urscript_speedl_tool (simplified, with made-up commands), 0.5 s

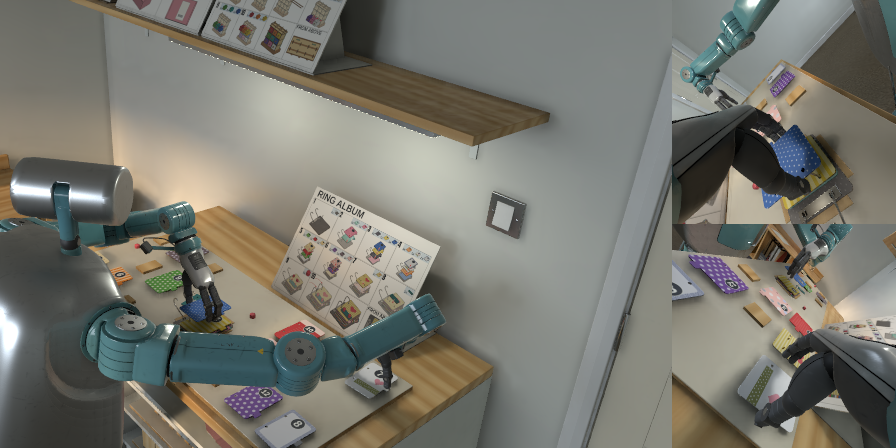R 145 953 1211, -1 100 1, -75 -1 66, 87, tips 15 -4 124, 21 98 125, 5 98 125. L -251 931 1382, 3 100 2, -70 1 72, 72, tips 16 -3 124, 21 -90 125, 4 -91 126. Base. Camera 1005, 3 44 90, 100 -8 0

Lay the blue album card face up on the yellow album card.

right: speedl(in_tool([0.000, 0.000, 0.000, 0.00, 0.00, 0.00]), a=5)
right: rq_move(23)
right: set_thumb([0.000, 0.000, 0.000])
right: set_index([0.000, 0.000, 0.000])
right: set_middle([0.000, 0.000, 0.000])
left: speedl(in_tool([0.001, 0.001, 0.034, -0.01, -0.02, 0.00]), a=5)
left: rq_move(102)
left: set_thumb([0.000, 0.000, 0.000])
left: set_index([0.000, 0.000, 0.000])
left: set_middle([0.000, 0.000, 0.000])
set_base([0.000, 0.000, 0.000])
